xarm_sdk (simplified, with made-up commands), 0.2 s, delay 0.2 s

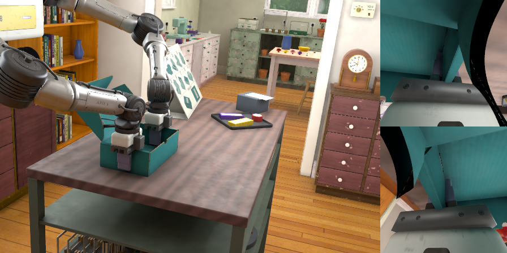R 491 -42 884, 0 0 -100, 2 100 0, 9. L 491 188 884, 0 0 -100, 2 100 0, 9. Base. Camera 967 -1057 1371, -26 91 -31, 95 30 8
right.set_servo_cartesian([490.8, -41.9, 884.0, -179.8, 0.0, 178.9])
right.set_gripper_position(86)
left.set_servo_cartesian([491.4, 187.8, 884.4, 179.9, 0.0, 178.9])
left.set_gripper_position(84)
base.move(0.0, 0.0, 0.0)

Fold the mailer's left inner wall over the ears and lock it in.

right.set_servo_cartesian([487.3, -41.7, 878.9, -180.1, -0.4, 178.9])
right.set_gripper_position(275)
left.set_servo_cartesian([488.6, 187.5, 884.4, 179.9, -0.1, 178.9])
left.set_gripper_position(274)
